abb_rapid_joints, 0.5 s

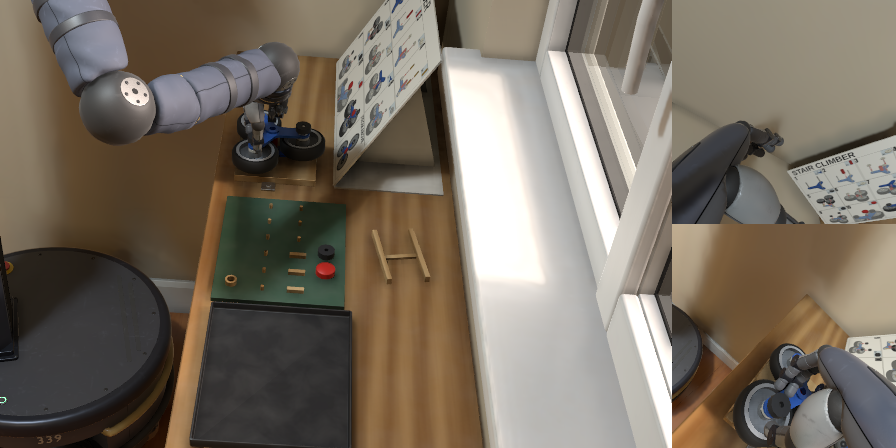R joints 23 54 -49 104 82 -57 -56, 401 -195 838, 0 0 -100, 10 99 0, 35, tips 15 22 124, 24 72 125, 7 71 125, -10 40 66, -21 39 60. L joints 87 -7 -36 72 26 -115 41, 610 -24 1313, 0 0 -100, -100 0 0, 96, tips 15 12 123, 21 -106 124, 4 -106 125, -13 -107 122, -28 -104 102. Torso joints 783. Camera 111 -1605 1815, 24 74 -63, 97 -24 8
T_ROB_R: MoveAbsJ [22.5,53.5,-48.7,104.3,82.1,-56.7,-55.9], vmax, fine, tool0;
T_ROB_R: g_MoveTo 34.7;
T_ROB_R: Set_thumb [14.7,21.8,124.2];
T_ROB_R: Set_index [23.7,71.7,125.2];
T_ROB_R: Set_middle [6.6,71.4,125.2];
T_ROB_R: Set_ring [-9.8,39.9,66.0];
T_ROB_R: Set_little [-21.3,39.3,59.6];
T_ROB_L: MoveAbsJ [87.0,-6.6,-36.5,71.5,25.9,-115.1,41.2], vmax, fine, tool0;
T_ROB_L: g_MoveTo 96.0;
T_ROB_L: Set_thumb [15.0,12.0,123.1];
T_ROB_L: Set_index [21.1,-105.7,124.2];
T_ROB_L: Set_middle [4.0,-106.2,125.3];
T_ROB_L: Set_ring [-12.5,-106.9,121.5];
T_ROB_L: Set_little [-28.1,-104.4,102.2];
Set_torso [782.5];

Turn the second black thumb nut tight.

T_ROB_R: MoveAbsJ [37.4,42.4,-57.4,89.2,90.7,-87.4,-99.4], vmax, fine, tool0;
T_ROB_R: g_MoveTo 34.6;
T_ROB_R: Set_thumb [14.8,21.2,124.2];
T_ROB_R: Set_index [23.7,71.1,125.2];
T_ROB_R: Set_ring [-9.8,40.0,66.2];
T_ROB_R: Set_little [-21.0,39.3,59.0];
T_ROB_L: MoveAbsJ [87.1,-6.7,-36.5,71.6,25.9,-115.3,41.3], vmax, fine, tool0;
